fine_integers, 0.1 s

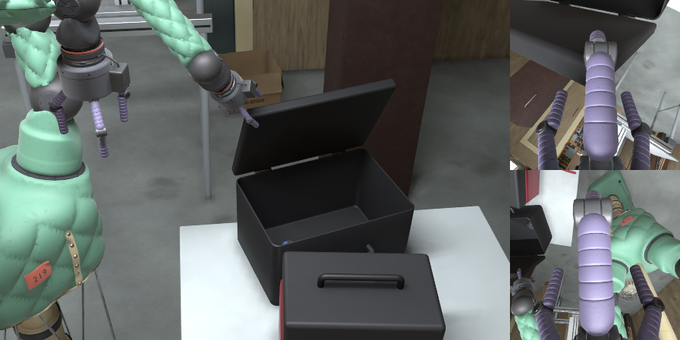R 419 5 1528, 0 0 -100, 0 -100 0, 102. L 272 564 1235, -1 62 -79, -6 -79 -61, 82. Camera 1192 -529 2167, -50 61 -62, 77 63 0
41923,490,152755,31394,-10,-29,10195,27168,56429,123454,-24777,714,323,8223

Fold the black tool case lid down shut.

41950,542,152733,31408,-5,-16,10197,31582,54092,121654,-22811,1685,689,8207
